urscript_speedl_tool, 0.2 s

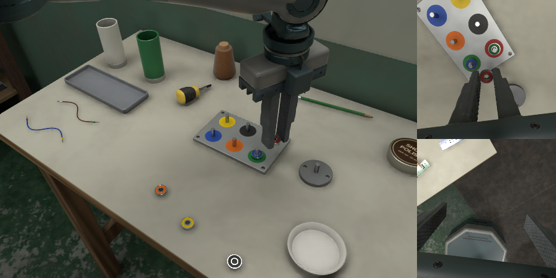R 291 277 -109, 0 100 0, 23 0 -97, 128. L 96 436 442, -1 100 0, 88 1 48, 21. Camera 1293, -4 70 71, 100 5 0

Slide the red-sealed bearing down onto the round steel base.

speedl(in_tool([0.000, 0.000, 0.000, 0.00, 0.00, 0.00]), a=5) # right
rq_move(0) # right
speedl(in_tool([-0.153, 0.096, 0.009, 0.00, 0.00, 0.00]), a=5) # left
rq_move(255) # left
